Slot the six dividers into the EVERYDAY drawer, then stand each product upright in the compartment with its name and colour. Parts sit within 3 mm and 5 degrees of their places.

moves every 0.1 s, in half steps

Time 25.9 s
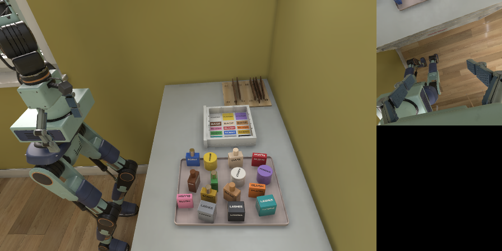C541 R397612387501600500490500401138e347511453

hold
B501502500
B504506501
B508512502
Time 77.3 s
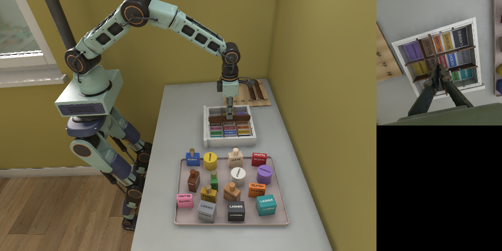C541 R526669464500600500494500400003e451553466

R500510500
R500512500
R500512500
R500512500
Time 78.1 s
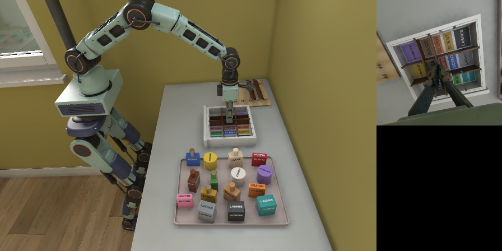C541 R526674464500600500494500400003e452556466

R500512500
R500508500
hold
hold
R500502500500500500510
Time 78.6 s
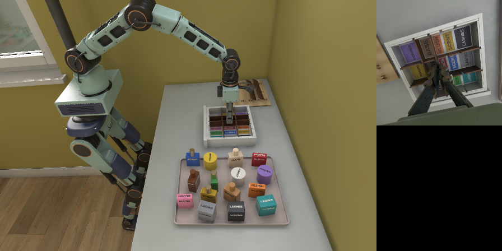C541 R526675464500600500494500400003e453557466

R500502500500500500508
hold
hold
R500486500
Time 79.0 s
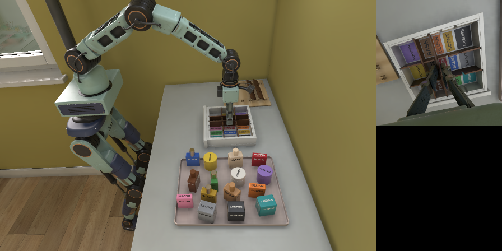C541 R526676464500600500494500400014e453557466

R500464500
R505450513504508499500
R515450536508520499500
R526462564512536498529
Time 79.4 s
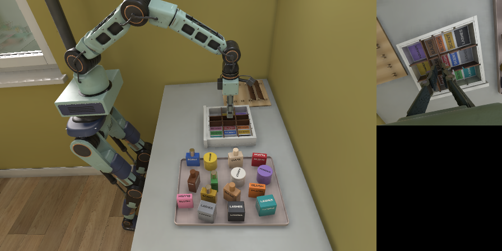C541 R528666467501600503486503401014e451552468

R534482587516552497500
R538496597519560492500
R539500599521564490500
R537500591518566489500
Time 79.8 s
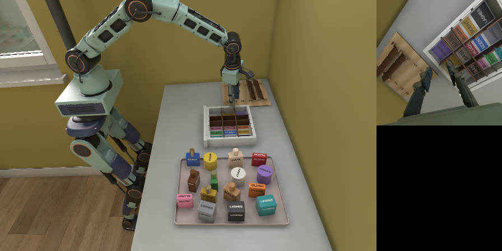C541 R536664487510598515447517417043e452552475

R537502589517568485500
R534502587515566483500
R533500581511562482500
R533500577509558482500
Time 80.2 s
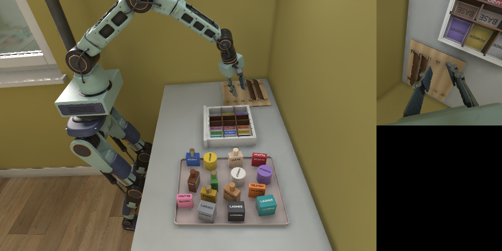C541 R543664506529594516417533455043e451548488

R533500581507556482500
R533502581505554483500
R534504585503550483500
R533502577501542486500
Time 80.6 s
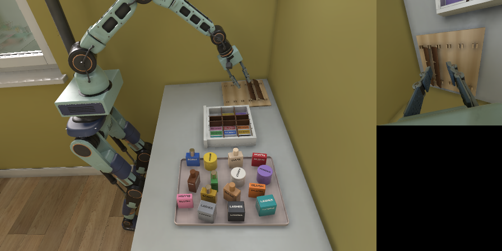C541 R551665525545589505411545492043e450549513

R525498558500528490500
R515498536499516494500
R507500517
hold
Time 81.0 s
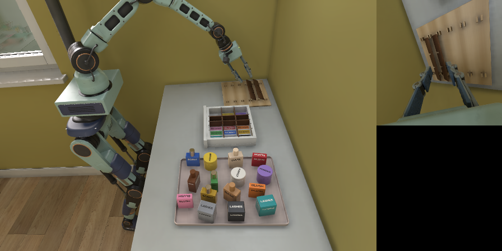C541 R554664534549587498413549505043e448554527

hold
hold
hold
R514526497
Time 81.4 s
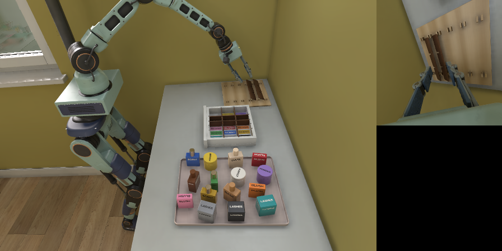C541 R555665534550587498413550505043e448554527

R528550497500498498500
R530554497
R524540498
R518530501
